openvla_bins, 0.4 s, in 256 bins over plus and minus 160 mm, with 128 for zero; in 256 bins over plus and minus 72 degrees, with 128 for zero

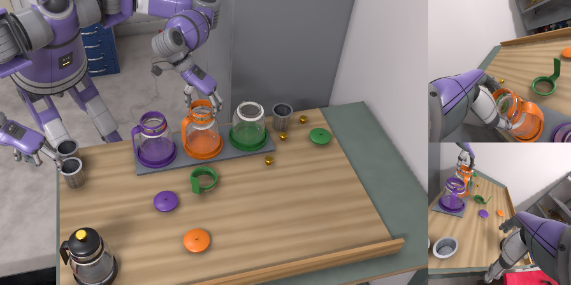R -442 46 1143, 0 67 75, 98 15 -14, 96, tips 15 -10 124, 23 103 125, 7 104 126, -10 40 66. L -36 -104 1356, -1 67 74, -93 -28 25, 68, tips 15 -5 125, 23 -88 125, 5 -88 125, -10 -43 55. Base. Camera 1125, 0 -67 -74

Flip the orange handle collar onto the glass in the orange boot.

128 128 128 128 128 128 255 128 128 128 128 128 128 128 128 128 128 128 128 128 136 137 128 128 128 141 128 128 128 128 128 128 128 128 128 128 128 128 128 128 128
